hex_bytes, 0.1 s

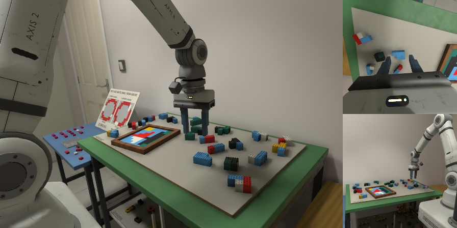R 52 232 613, -1 100 0, -86 -1 51, 51. Base. Camera 363, -2 27 96, 100 8 0

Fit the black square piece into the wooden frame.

7B770B8967EC7F77AC8A6800800800
